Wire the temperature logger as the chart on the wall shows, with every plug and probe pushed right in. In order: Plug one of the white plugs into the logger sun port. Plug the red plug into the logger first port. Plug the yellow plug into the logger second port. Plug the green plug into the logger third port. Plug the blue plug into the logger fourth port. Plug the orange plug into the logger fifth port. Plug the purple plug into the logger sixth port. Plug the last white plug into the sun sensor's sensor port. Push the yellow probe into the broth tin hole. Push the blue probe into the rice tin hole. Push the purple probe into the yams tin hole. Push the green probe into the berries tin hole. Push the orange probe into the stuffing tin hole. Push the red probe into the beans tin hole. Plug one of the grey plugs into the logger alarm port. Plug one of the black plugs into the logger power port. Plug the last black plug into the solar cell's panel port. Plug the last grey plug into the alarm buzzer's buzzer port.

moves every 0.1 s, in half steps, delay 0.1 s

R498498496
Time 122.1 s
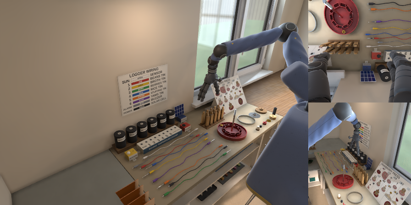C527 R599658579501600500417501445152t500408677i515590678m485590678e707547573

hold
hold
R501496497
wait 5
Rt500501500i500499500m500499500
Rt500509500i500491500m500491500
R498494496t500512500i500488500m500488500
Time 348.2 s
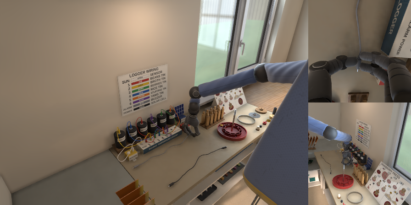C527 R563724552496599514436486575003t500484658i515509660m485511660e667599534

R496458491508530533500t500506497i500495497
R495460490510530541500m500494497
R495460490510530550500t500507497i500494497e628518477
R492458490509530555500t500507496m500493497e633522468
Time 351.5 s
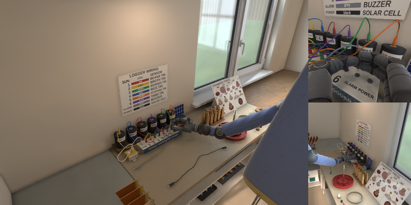C527 R528709561412509546546495589001t500485660i515508661m485511662e697646504

hold
R501502498499500506500
R501508498498500511500
R499514497
R496514500501502503500
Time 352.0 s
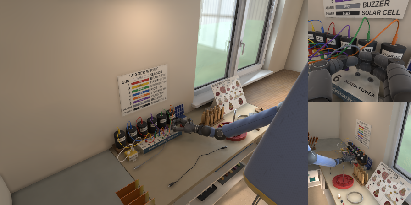C527 R528710561411505546546498589001t500485660i515508661m485511662e696649502

R496512500
R496512500
R497508498
R498508496502500501500
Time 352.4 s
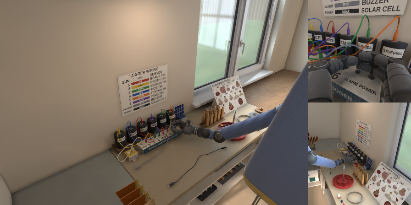C527 R527714562412504547547498588001t500485660i515508661m485511662e694651500

R499508497
R500510496
R502514497
R502514497e491504499
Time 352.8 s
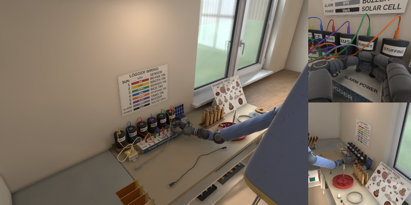C527 R527715562412503547547498588001t500485660i515508661m485511662e692652499

R505514496500500500500
R505514496
R505516496
hold
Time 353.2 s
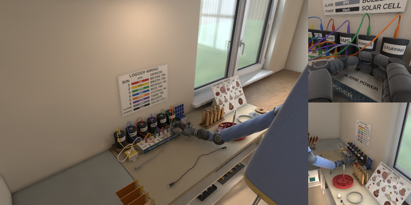C527 R528717562412503547547498588001t500485660i515508661m485511662e692653499

R502510492
R500510493499500497500
R500510493498500496500
R500510496498500496500
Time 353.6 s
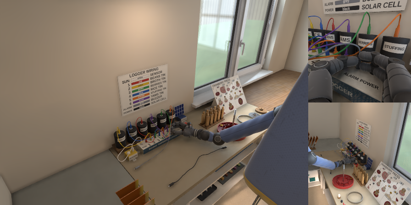C527 R527717562412503547547498588001t500485660i515508661m485511662e692652499

hold
hold
hold
R500504496t500518488i500486491m500484490
R500498496500500500500t500508493i500497495m500494494
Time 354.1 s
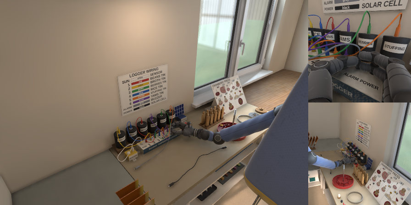C527 R527717562412505547547498588001t500485660i515508661m485511662e692652500

Rt500496498i500509498m500506497
R503498495t500491500i500513499m500511498
R512496491t500490501i500514500m500511499
R523494486t500494500i500508501m500510501
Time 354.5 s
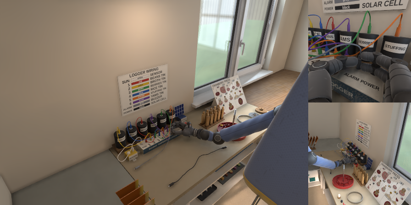C527 R527717562412505547547498588014t500480659i515517659m485517659e693652500

R534492478m500507500
R546488474501500498500m500502500e542486500
R563484465504500489500m500498500e566464511
R574478458506498475500
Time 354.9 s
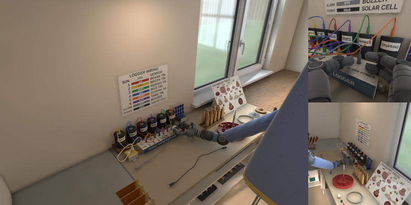C527 R536715557412506547547497588024t500476658i515522660m485525660e704648500

R579470459506496464500
R578462460503494455500
R575460461500492449500e584390539
R575458461498492445500e574384540
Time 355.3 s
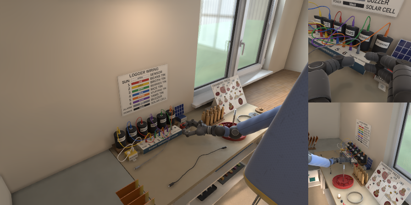C527 R554710548416529546542481589023t500476658i515522660m485522660e724629506

R576460464498490445500e564388534
R578468460495486446500e552396526
R579476461494484445500e537406524
R581484462494484445500e518416527
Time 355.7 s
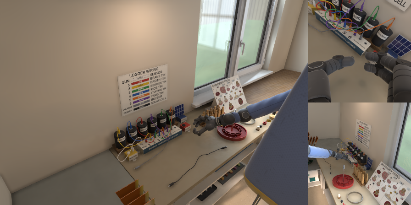C527 R571704540430560539525469592023t500476658i515522660m485522660e736608511

R581492462493482446500
R581496462491478445500
R581500462490476443500
R583502463490474443500
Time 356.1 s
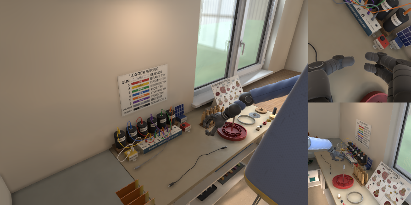C527 R590704532453584528499467595023t500476658i515522660m485522660e736596517

R581506462489470444500e445464541
R577512465486468445500
R573526467483472448500
R568540468482478452500
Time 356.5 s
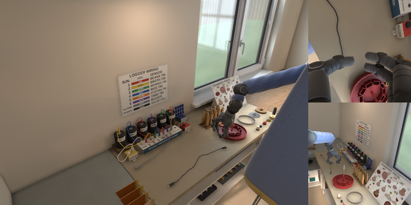C527 R609707524482597515468480593023t500476658i515522660m485522660e726591523

R552548475484486460500
R536550482488492469500
R525542485492500481500
R518530490498506492500
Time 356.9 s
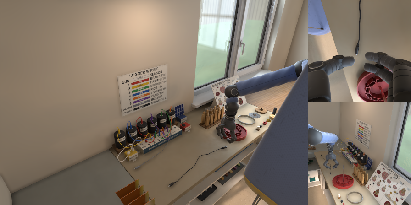C527 R620717520505600504457499590023t500476658i515522660m485522660e716595526

R511514493
hold
hold
R497498498
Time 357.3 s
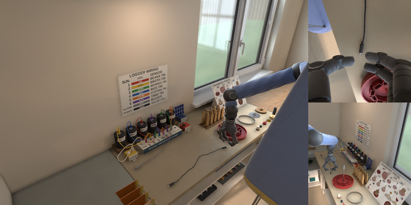C527 R622720518507600503459500591023t500476658i515522660m485522660e716596526

hold
hold
R491510495e492502502
R481524493
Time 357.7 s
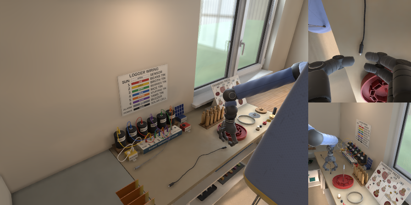C527 R622721519507600503459500591023t500476658i515522660m485522660e714596527

R475532492500498500500
R475532492500494500500
R483530494
R490530494
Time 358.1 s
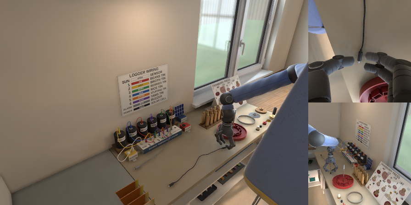C527 R617728517507600503457500590023t500476658i515522660m485522660e708601527

R499526495
R499516497t500504500i500496500m500496500
R499506497t500505500i500495500m500495500
hold
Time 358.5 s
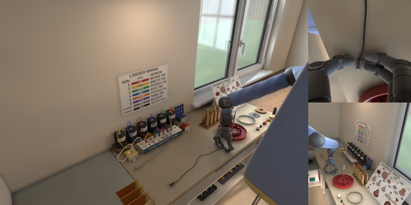C527 R616733517507600503457500590019t500478658i515520659m485520660e708603526

Rt500503500i500496501m500495500
Rt500503500i500496501m500495500
Rt500503500i500496501m500495500
R502500497500500500500t500504500i500496501m500495500
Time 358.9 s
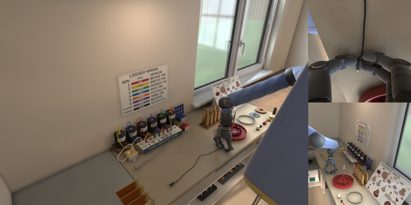C527 R616733517507600503457500590009t500483658i515515659m485514660e708603526

Rt500504500i500496501m500495500
Rt500499500i500496501m500501500
Rt500498500i500496501
Ri500495500
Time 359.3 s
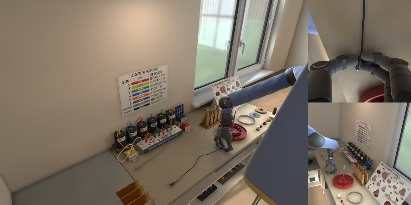C527 R616733517507600503457500590006t500483659i515512660m485513660e708603526

Ri500495500
Ri500495500
hold
Rt500502499i500500499m500499499
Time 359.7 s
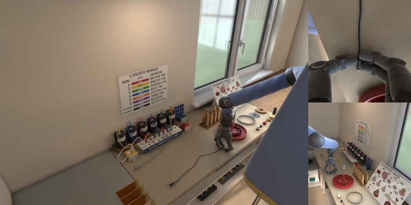C527 R616733517507600503457500590006t500482659i515508660m485514660e708603526

Rt500505498i500499499m500497499
hold
R499498497m500497499
R498496499
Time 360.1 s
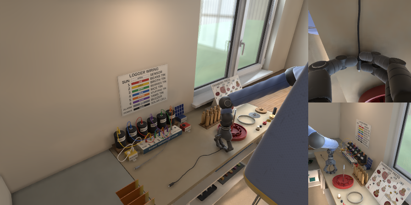C527 R616733517507600503457500590005t500483658i515508659m485514660e708603526

R498496499502500501500
R499496497
R498488496500498500500
R493476496500496500500
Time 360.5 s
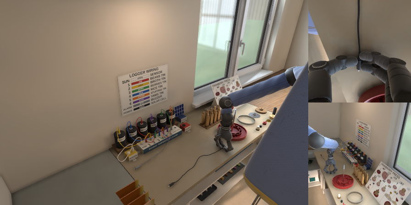C527 R616733517506600504456499590004t500484658i515509660m485513660e708603526

R486460496500492500500e492480509
R479446497500490500500t500503499i500497499m500497499e490474513
R471430499503492507500e505466510
R467422501507498516500t500504498i500496498
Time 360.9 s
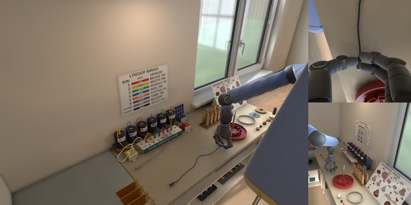C527 R612724517505600504451499587003t500485658i515509660m485513660e708598528

R458424512511506525500t500505498i500495498m500496498
R446436524514516534500m500495498
R437454535514526543500t500506497i500495497
R432472543511534548500t500507497i500494497m500494498
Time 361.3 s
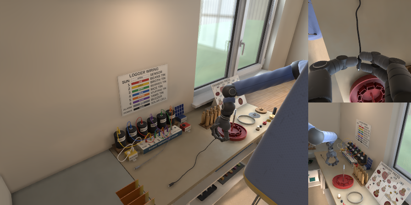C527 R601709521485598514460481590003t500485659i515508660m485512660e719594525

R431482549510536550500t500508496m500494497e574518463
R430488554507536554500i500493497m500493497e566524460
R430490554506532555500e561534457
R433490553506526555500t500509495i500492496m500492496e548540459
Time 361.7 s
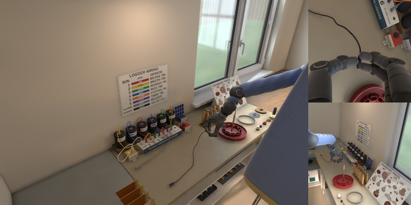C527 R585706532457587526494469595002t500485659i515508661m485512661e729599519

R435492554506522555500e534546462
R433492553506518555500t500510494i500491495m500491495e518554466
R432492555507516554500e501562471
R432494555506514555500t500512493i500490494e486570473
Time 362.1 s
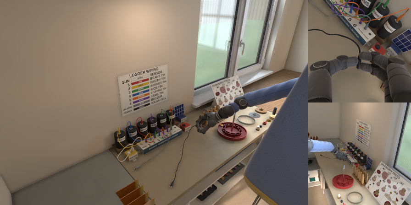C527 R570704544434565537521469593002t500485659i515508661m485512661e731610513

R431498552506512555500e471578475
R431500552506510555500i500490494m500490495e454586475
R429504548504508556500e439594473
R429512548503508553500t500513492i500489493m500489494e424600471
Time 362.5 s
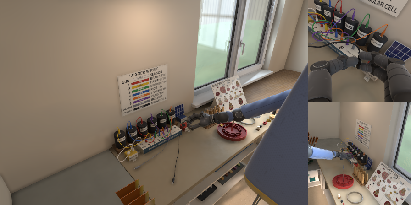C527 R554703557417535543538479590002t500485659i515507661m485512661e722626509

R434520540500506547500e418594469
R442524530496504537500t500514491i500488493m500488493e420582470
R454522522497504524500e433558479
R466518514t500515491m500487493
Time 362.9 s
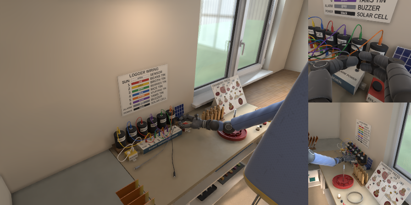C527 R540706566412510545545495589002t500485659i515507661m485512661e706642504

R481508508t500516490i500487492
R493502500
Rt500517489i500486491m500486492
hold
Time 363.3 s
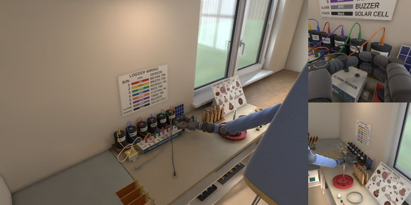C527 R536708567412508546546495589002t500485659i515507661m485512661e703644504

hold
Rt500518488i500485490m500485491
hold
R499504497495500501500t500519487i500484490m500484491
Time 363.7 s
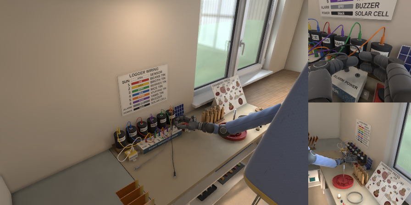C527 R536708567412508546546495589002t500485660i515508661m485512661e703644504

R500516500489502503500
R497520501490502501500
R496518500
R496514500
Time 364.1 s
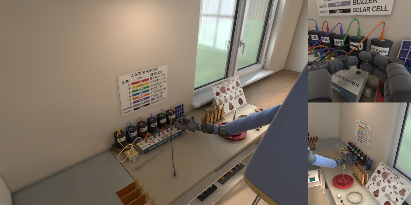C527 R536712568412510547547501588002t500485660i515507661m485512661e702646502

R496510500
R497506498
R499504497502500501500
R500506496
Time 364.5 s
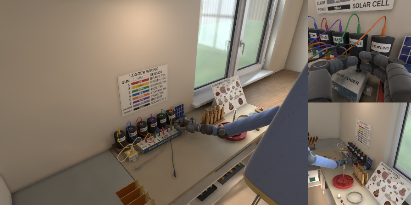C527 R535714568412510547547501588002t500485660i515507661m485512661e700647502

R499508497t500520486i500483489m500483490
R500510496
R502512497502500501500
R502512497e491506499
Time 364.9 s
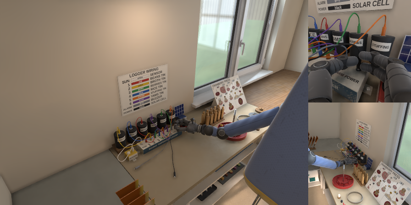C527 R535715568412509547547501588002t500485660i515507661m485512661e699648501

R505514496502500501500
R505514496
R503514495500500500500
R501508494498500499500
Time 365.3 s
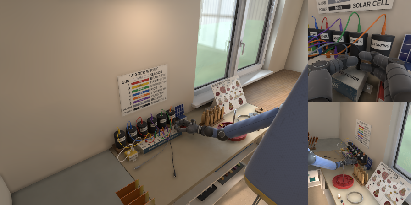C527 R536717568412507547547501588002t500485660i515507661m485512661e699649501

R500508493498500496500
R499510495498500496500
R499510495498500496500
R500510496
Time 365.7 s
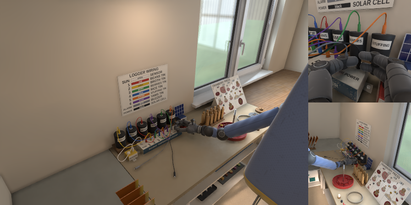C527 R535717568412509547547501588002t500485660i515507661m485512661e699648501

hold
R500510496
hold
hold
R499504497t500519487i500485490m500484491
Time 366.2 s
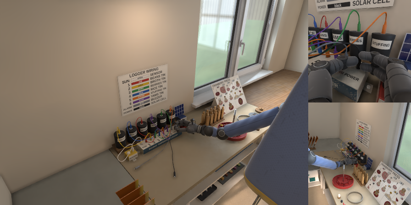C527 R535717568412510547547501588002t500485660i515507661m485512661e699648502

R498498499t500511492i500494494m500492494
R499496497t500499497i500508497m500504497
R502496497t500492500i500513498m500510499
R511494493t500490501i500515500m500510500
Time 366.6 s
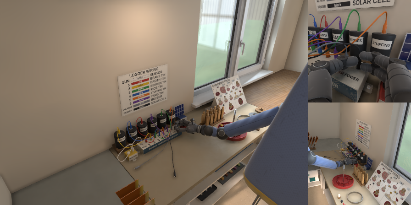C527 R535717568412511547547501588007t500484658i515513659m485515659e700648502

R523492486t500492500i500510501m500510501
R534492478t500497500i500504501m500504501
R543490472503500499500t500500499m500501500e539486498
R548486463512498484500m500499500
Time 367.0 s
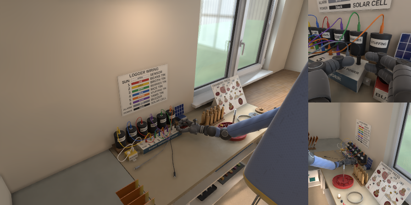C527 R542716564412511547547500588024t500476659i515522660m485523660e707646501

R545482457524494468500
R534478448537488454500m500499500
R521474442549482446500e536430538
R507472439559476440500e518428544
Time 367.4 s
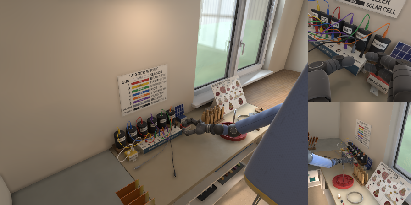C527 R551712554415526545535463586023t500477658i515522660m485522660e718633506

R494472436566470437500e505434543
R484472434567464435500e493438543
R481472435564460436500e483440544
R478474435563454438500e473440545
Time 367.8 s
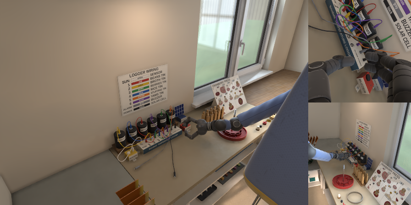C527 R549707540420543542488420559023t500477658i515522660m485522660e717620515

R476476434563450438500e463440546
R476478434560448438500e454442545
R476482432558444439500e445444544
R476484432556440442500e435440545
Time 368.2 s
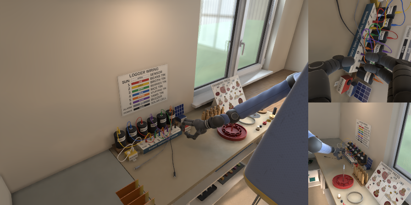C527 R545704526428559536438422505023t500477658i515522660m485522660e708609524

R476488432553436443500e423436547
R476492434550434444500e410436544
R476494432547430444500e394436541
R476496432545426448500e386430539
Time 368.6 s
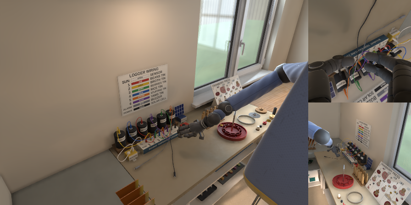C527 R541703512438573529427460445023t500477658i515522660m485522660e690596533

R476498432542424450500e375430532
R475498433539422451500e366430525
R475498433536420452500e360432516
R476498432532416454500e358428508
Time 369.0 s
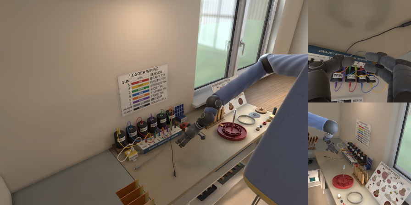C527 R537703498451585521466503406023t500477658i515522660m485522660e663583538

R476498432530414457500e358428499
R476498432526412460500e362432489
R477498433523410462500e366436478
R477500433519408465500
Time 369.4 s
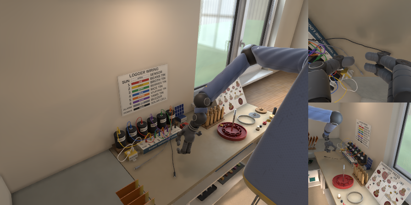C527 R533704484466593511534524409023t500477658i515522660m485522660e635568536

R475504433515408467500
R477512433511406469500e384462460
R478518435508406472500e389468456
R479524441501412475500e402478457
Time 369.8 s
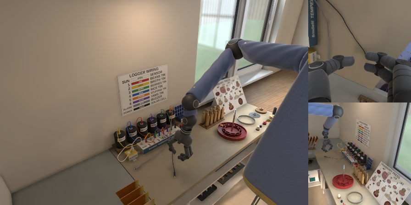C527 R529707470482598502588517456023t500477658i515522660m485522660e610560528

R482534445497420477500
R483540450492436481500
R485544456491454483500e444544464
R488538465495474490500e476562481
